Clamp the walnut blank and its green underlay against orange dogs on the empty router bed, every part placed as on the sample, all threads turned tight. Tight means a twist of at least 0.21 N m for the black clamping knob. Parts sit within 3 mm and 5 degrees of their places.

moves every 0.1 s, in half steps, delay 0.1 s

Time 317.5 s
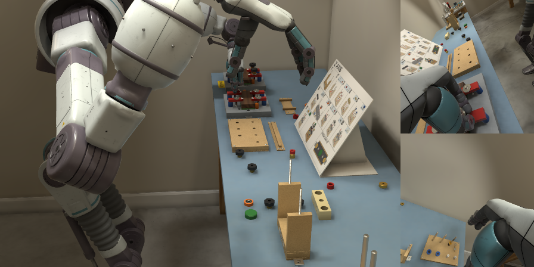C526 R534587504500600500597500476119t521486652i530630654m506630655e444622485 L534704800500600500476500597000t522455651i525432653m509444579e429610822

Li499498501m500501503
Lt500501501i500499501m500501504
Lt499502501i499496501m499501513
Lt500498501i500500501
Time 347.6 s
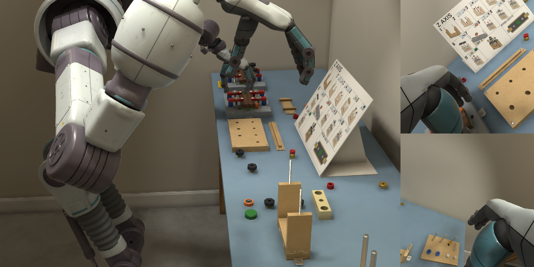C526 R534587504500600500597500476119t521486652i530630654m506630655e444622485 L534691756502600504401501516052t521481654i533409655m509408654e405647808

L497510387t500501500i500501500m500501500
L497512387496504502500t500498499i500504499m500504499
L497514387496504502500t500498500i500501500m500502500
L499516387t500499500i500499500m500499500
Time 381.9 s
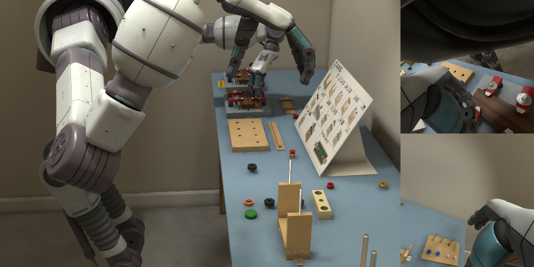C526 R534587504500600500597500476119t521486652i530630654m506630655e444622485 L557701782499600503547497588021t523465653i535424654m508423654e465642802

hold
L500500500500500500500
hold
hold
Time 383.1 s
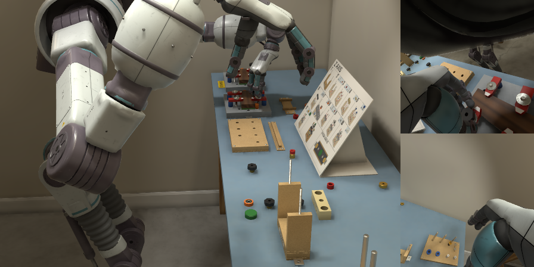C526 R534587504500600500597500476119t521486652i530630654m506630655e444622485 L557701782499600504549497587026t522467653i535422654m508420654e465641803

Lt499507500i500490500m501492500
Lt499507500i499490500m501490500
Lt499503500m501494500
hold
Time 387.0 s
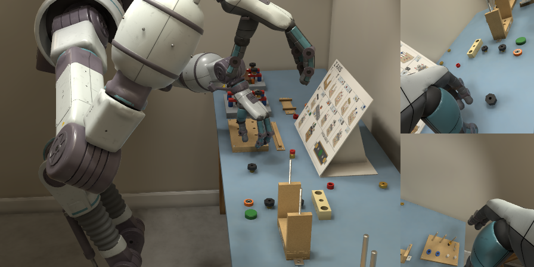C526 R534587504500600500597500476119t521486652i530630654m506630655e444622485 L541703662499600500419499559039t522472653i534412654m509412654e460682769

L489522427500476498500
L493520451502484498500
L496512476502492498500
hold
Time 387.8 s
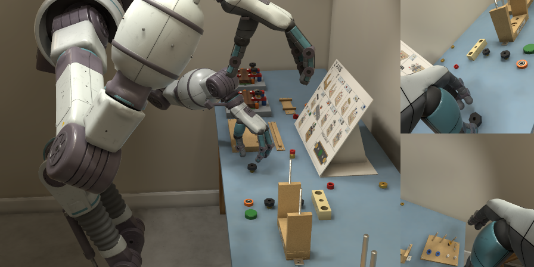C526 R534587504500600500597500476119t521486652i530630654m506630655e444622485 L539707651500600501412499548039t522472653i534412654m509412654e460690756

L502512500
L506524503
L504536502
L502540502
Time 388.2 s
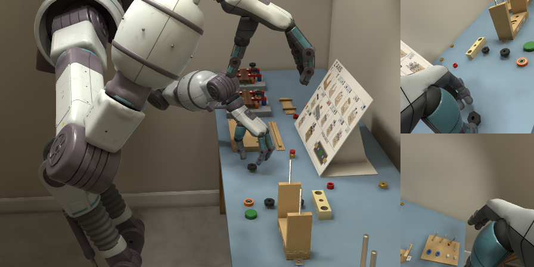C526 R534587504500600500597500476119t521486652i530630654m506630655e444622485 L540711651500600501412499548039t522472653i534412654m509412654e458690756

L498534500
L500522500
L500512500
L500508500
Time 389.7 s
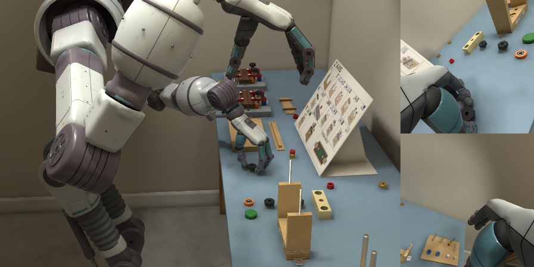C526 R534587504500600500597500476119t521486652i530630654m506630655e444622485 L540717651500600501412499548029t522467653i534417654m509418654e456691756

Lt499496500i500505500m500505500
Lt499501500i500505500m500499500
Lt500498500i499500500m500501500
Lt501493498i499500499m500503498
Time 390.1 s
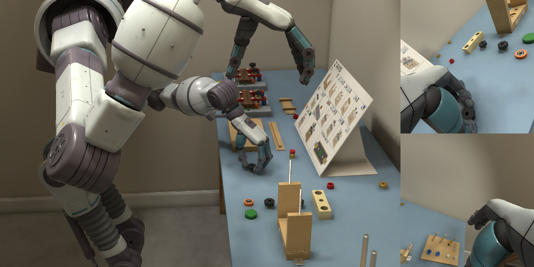C526 R534587504500600500597500476119t521486652i530630654m506630655e444622485 L540717651500600501412499548026t521467654i534421655m509420655e456691756

Lt501490498i499501499m500504499
Lt501492498i500503499
Lm500504499
Li500504499
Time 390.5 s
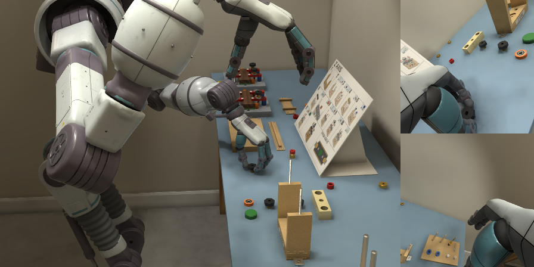C526 R534587504500600500597500476119t521486652i530630654m506630655e444622485 L540717651500600501412499548024t522464653i534420654m509420655e456691756

hold
hold
hold
L502484504500498500500
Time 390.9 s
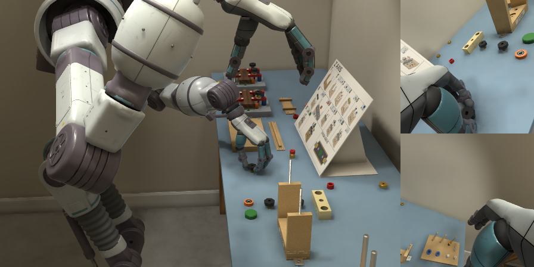C526 R534587504500600500597500476119t521486652i530630654m506630655e444622485 L540717651500600501412499548024t522464653i534420654m509421655e456691756

L501470510500496500500
L505462529500492500500
L507468551500488500500
L509472575500482500500
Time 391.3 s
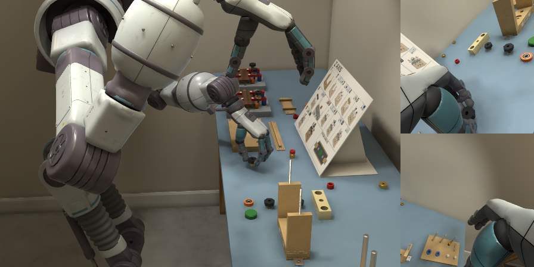C526 R534587504500600500597500476119t521486652i530630654m506630655e444622485 L541710657500600501410500543024t522464653i534420654m509421655e456690759

L511478595500476500500
L514478604500474500500
L516478608500474500500t500492498m500505498
L514480608502472500500t500491498i499504499
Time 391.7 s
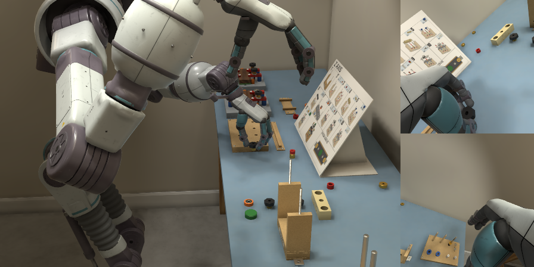C526 R534587504500600500597500476119t521486652i530630654m506630655e444622485 L543705677500600500404500527024t522464653i534420654m509421655e449685770

L514482608502472500500i499505499m500506498e469468555
L512484606502474500500t500490498e471466553
L514482606502474500500e469466553
L512486606502472500500e468468545
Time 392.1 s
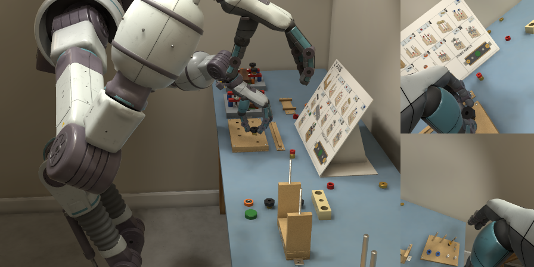C526 R534587504500600500597500476119t521486652i530630654m506630655e444622485 L545702699499600500400499508023t522464653i534421654m509421655e442678781

L516484608502472498500e470466543
L514488608502474500500
L514488608502474500500
L514486606500472500500
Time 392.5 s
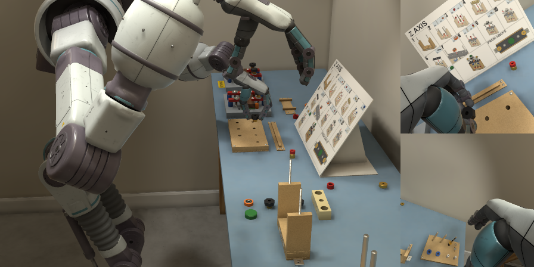C526 R534587504500600500597500476119t521486652i530630654m506630655e444622485 L548699722500600500401500489023t522464653i534421654m509421655e435671790

L514486606500472500500
L514486608502472500500
L514484608502474498500
L514484608502474500500e483468529
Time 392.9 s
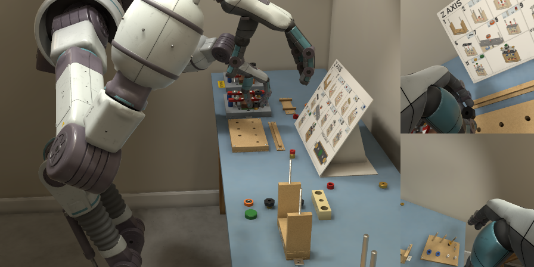C526 R534587504500600500597500476119t521486652i530630654m506630655e444622485 L551696744500600500405500470023t522464653i534421654m509421655e430665796

L512484606502474500500e485468527
L514482606502472500500e488472523
L514484606502472500500
L514486608502472500500
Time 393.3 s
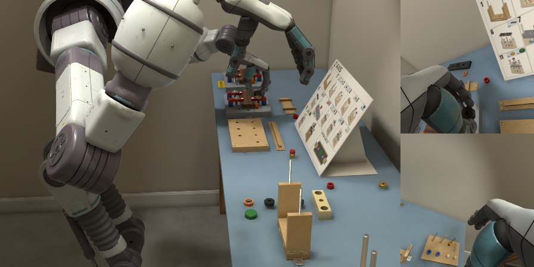C526 R534587504500600500597500476119t521486652i530630654m506630655e444622485 L554692766500600500412500452023t522464653i534421654m509421655e427659801

L512488606502474500500
L512494602502474498500
L513502598502476498500
L511518590502478500500
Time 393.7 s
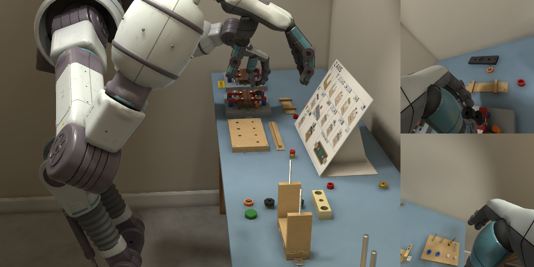C526 R534587504500600500597500476119t521486652i530630654m506630655e444622485 L556691787500600500423500437023t522464653i534421654m509421655e426657802

L508528579502480500500e502498502
L506530561502484500500
L506522543502490500500
L504510520502494498500
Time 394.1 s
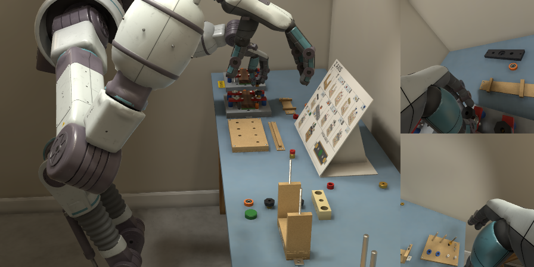C526 R534587504500600500597500476119t521486652i530630654m506630655e444622485 L558696801499600500430499428023t522464653i534421654m509421655e426657803

hold
hold
hold
L496502496
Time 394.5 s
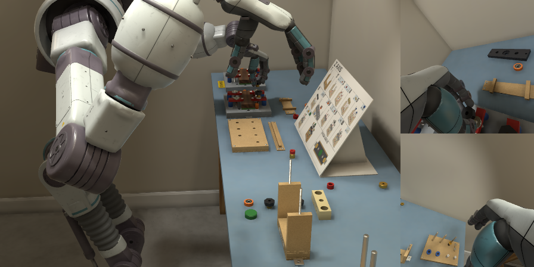C526 R534587504500600500597500476119t521486652i530630654m506630655e444622485 L558697801500600501431501427023t522464653i534421654m509421655e426658802

L491506493
L492506495
L496506498
hold
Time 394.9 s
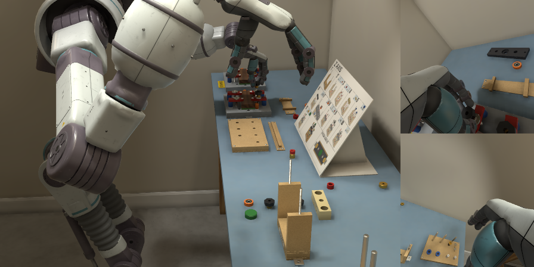C526 R534587504500600500597500476119t521486652i530630654m506630655e444622485 L557698801500600501431501427023t522464653i534421654m509421655e425658802

hold
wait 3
L500504500
L500508500
L500512500
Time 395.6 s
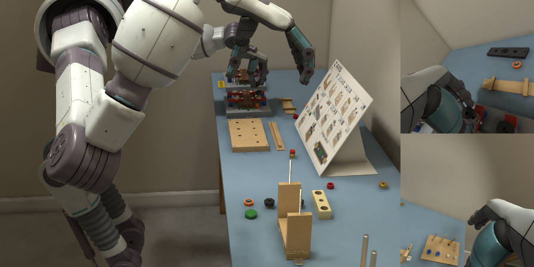C526 R534587504500600500597500476119t521486652i530630654m506630655e444622485 L557698801500600501431501427023t522464653i534421654m509421655e425659802

L500510500
L500506500
L500500500
hold
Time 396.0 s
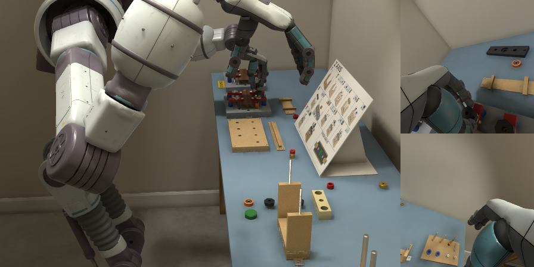C526 R534587504500600500597500476119t521486652i530630654m506630655e444622485 L557700801500600501431501427023t522464653i534421654m509421655e424659801

hold
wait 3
L502502502500520500500
L502502504500542502500
L504502504500564502500
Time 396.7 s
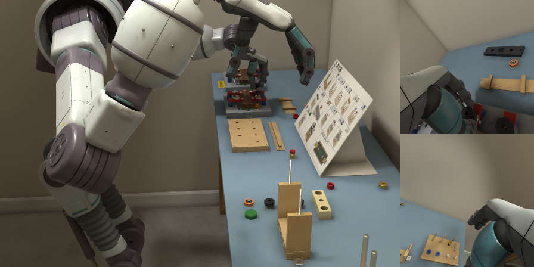C526 R534587504500600500597500476119t521486652i530630654m506630655e444622485 L557700801499600501422500437023t522465653i534421654m509422654e422655804

L503504506498578500500
L502504504496584500500
L500502502496580500500
L500502500498552498500
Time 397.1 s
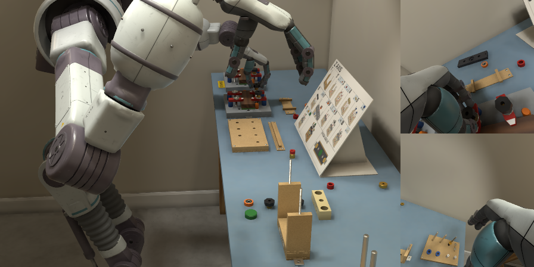C526 R534587504500600500597500476119t521486652i530630654m506630655e444622485 L557700801499600501401499488023t523465653i534421654m509422654e418639813

hold
hold
hold
Lt499492498i500502499m500503499
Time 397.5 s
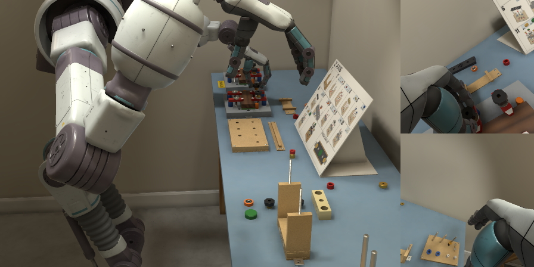C526 R534587504500600500597500476119t521486652i530630654m506630655e444622485 L557700801500600501400500497024t523465653i534421654m509422654e418636814

Lt500497500i500501500m500501500
Lt500501500i500499500m500499500
hold
Lt500501500i500499500m500499500
Lt500501500i500499500m500499500
Lt500503500i500497500m500497500
Lt500506500i500494500m500493500
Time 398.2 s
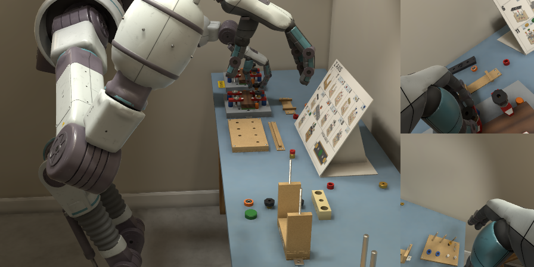C526 R534587504500600500597500476119t521486652i530630654m506630655e444622485 L557700801500600501400500497028t523468654i534419654m509420655e418636814

Lt499504500
Lt499501499
hold
Lt499499500
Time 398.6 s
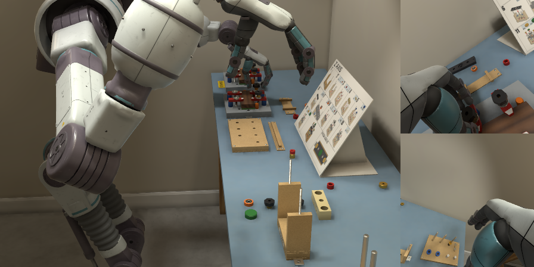C526 R534587504500600500597500476119t521486652i530630654m506630655e444622485 L557700801500600501400500497037t522471653i534414654m509414655e418636814

L502500500
L510504501
L522506502
L527506517
L531502529
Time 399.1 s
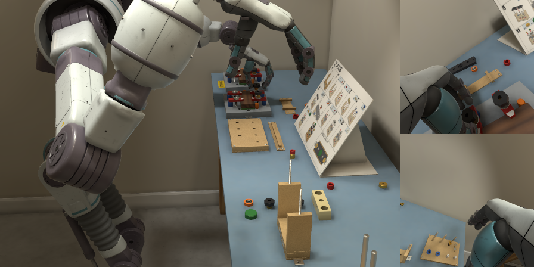C526 R534587504500600500597500476119t521486652i530630654m506630655e444622485 L559701801500600501400500497042t521475654i534414654m509414655e421638814

L542502526500502500500t500492499
L553504509t500489498
L552502485t503487498
L538500463t506487499
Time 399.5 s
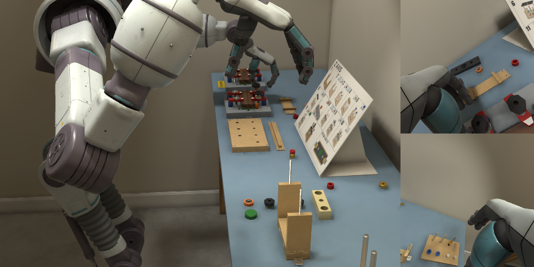C526 R534587504500600500597500476119t521486652i530630654m506630655e444622485 L567701806500600501400500498041t516475653i534414654m509414655e429642812

L509498453t508492500
L482500456t507498500
L460498474t501504501
L450500495t498506501
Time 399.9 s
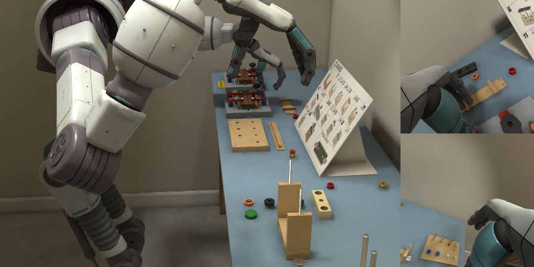C526 R534587503500600500597500476119t521486652i530630654m506630655e444622485 L568701797500600501400500498031t524465652i534414654m509413655e428643811

L454502518t497507501
L466504537t494509501
L491504547t491509501
L517502550t488504500
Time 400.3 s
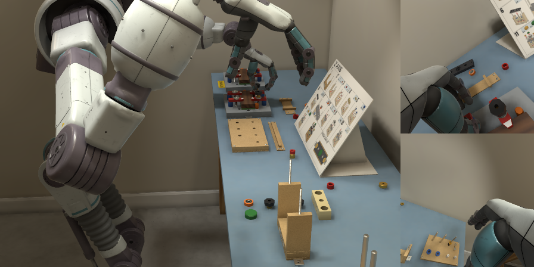C526 R534587503500600501597500476119t521486652i530630654m506630655e444622485 L560701799500600501400500497040t529474654i534414654m509413655e421638814

L541504536t489497499
L555502513500500500500t493492499
L550500485t498491499
L535498465t503491499
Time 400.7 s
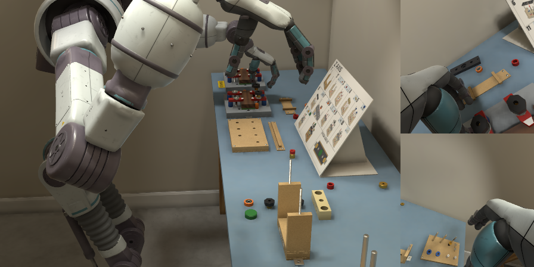C526 R534587505500600500597500476119t521486652i530630654m506630655e444622485 L568701805500600500400500497043t513477653i534414654m509413655e429641812

L508498455t506492500
L484500456t508496500
L460502472t509501501
L448504493t507505501
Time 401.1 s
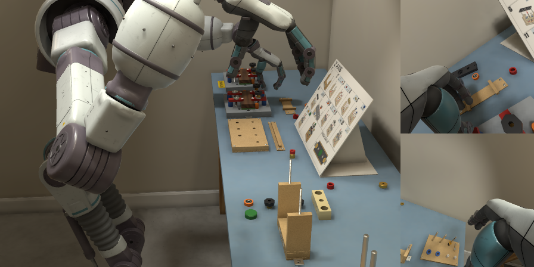C526 R534587504500600500597500476119t521486652i530630654m506630655e444622485 L569701797500600501400500498028t518462651i534414654m509413655e428642811

L452504517t504510502
L464504537t498513502
L489504547t494512502
L515504550t491509501
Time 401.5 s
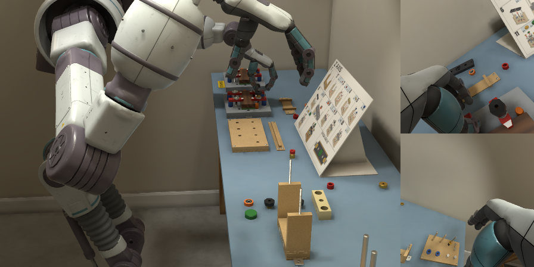C526 R534587503500600501597500476119t521486652i530630654m506630655e444622485 L560701799500600501400500497038t531471653i534414654m509413655e421637814

L541504536t491500500
L555502515t491493499
L551500487t495488499
L538498463t501486499
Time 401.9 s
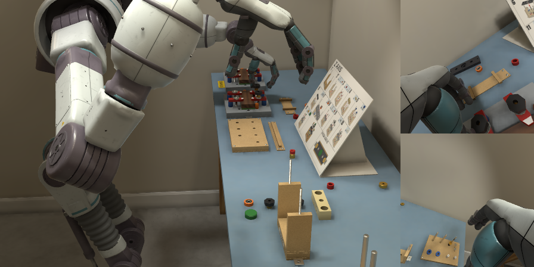C526 R534587505500600500597500476119t521486652i530630654m506630655e444622485 L567702806499600501400499497048t515481653i534414654m509413655e429641812

L511498453t505488500
L484500454t509493500
L460502472t509499501
L449504491t507504501
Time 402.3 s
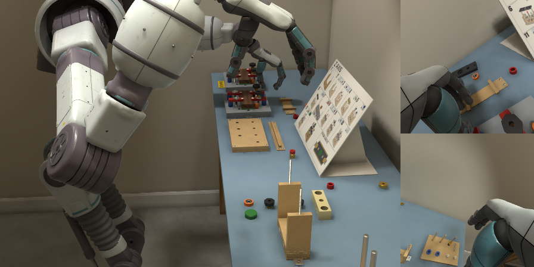C526 R535587504500600500597500476119t521486652i530630654m506630655e444622485 L569701797500600501400500498029t519463652i534414654m509413655e428642812

L452504517t503508502
L464504537t498511502
L491504547t494511501
L515504550t491508501
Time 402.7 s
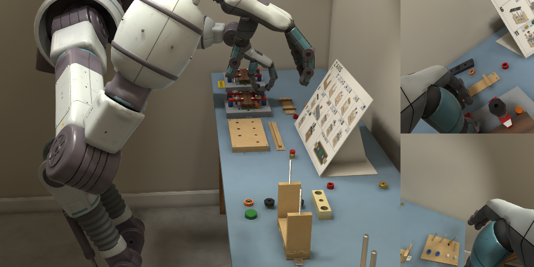C526 R534587503500600501597500476119t521486652i530630654m506630655e444622485 L560701799500600501400500497037t532471654i534414654m509413655e421636814

L541504538t490500500
L555502515t490492499
L553500487t494486498
L540498464t500485498
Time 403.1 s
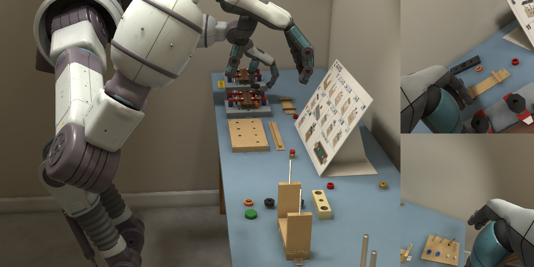C526 R534587505500600500597500476119t521486652i530630654m506630655e444622485 L567702806499600500400499497047t515481654i534414654m509413655e429640812

L511500453t505488499
L482502454t507494500
L460502472t507499501
L450502493t506504501
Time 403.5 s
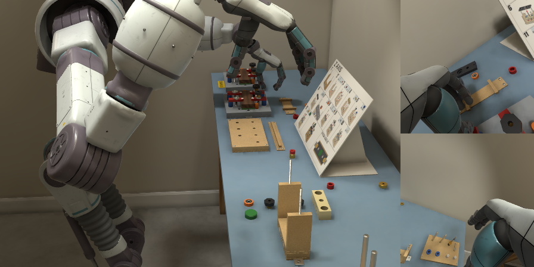C526 R535587503500600500597500476119t521486652i530630654m506630655e444622485 L569702797500600501400500498028t518462651i534414654m509413655e428641812

L452502517t504508502
L461504534t499512502e464458521
L469498533t494513502
L474496522t490510501
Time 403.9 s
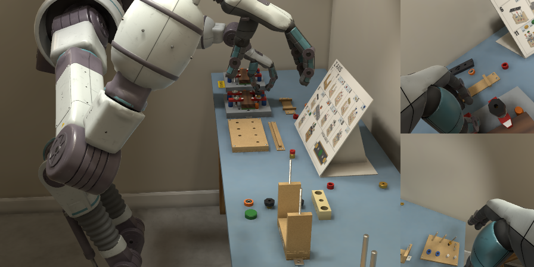C526 R534587503500600501597500476119t521486652i530630654m506630655e444622485 L560701799500600501400500497034t532468653i534414654m509413655e420634815

L485496509t490505500
L494500501t496500500
Lt499497500
hold
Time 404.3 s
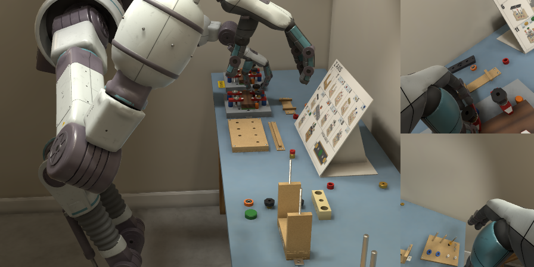C526 R534587504500600500597500476119t521486652i530630654m506630655e444622485 L557701801500600501400500497040t520474653i534414654m509413655e418632816

hold
Lt501499500
Lt501496500i500503500m500504500
Lt500494500i500504500m500505500
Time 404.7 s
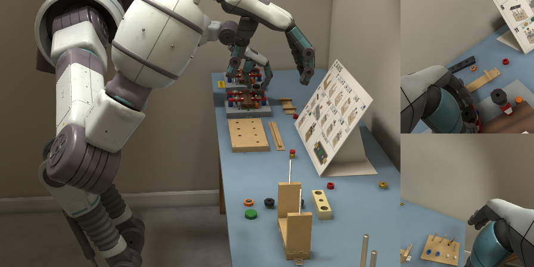C526 R534587504500600500597500476119t521486652i530630654m506630655e444622485 L557701801500600501400500498037t521471653i534414654m509414655e419632816

Li500504500m500505500
Lt500495500i500505500m500505500
Lt500501500i500504500m500505500
L500500500i500505500m500505500
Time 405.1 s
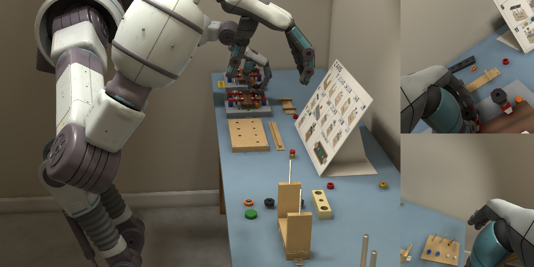C526 R534587504500600500597500476119t521486652i530630654m506630655e444622485 L557701801500600501400500498027t521467654i534419655m509420655e419632816

Lt501494499i499501500m500502499
Lt502483496i499505498m499506497
Lt503474493i498509497m499510496
Lt503472491i499511496m499512495
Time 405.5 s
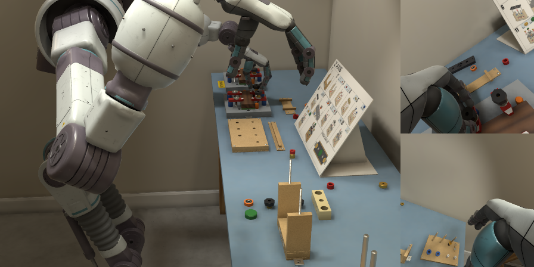C526 R534587504500600500597500476119t521486652i530630654m506630655e444622485 L557701801500600501400500498024t521465653i534421654m509422654e418632816

Li498512497
Lm500512495
Li498512496
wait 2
L500498500500510500500
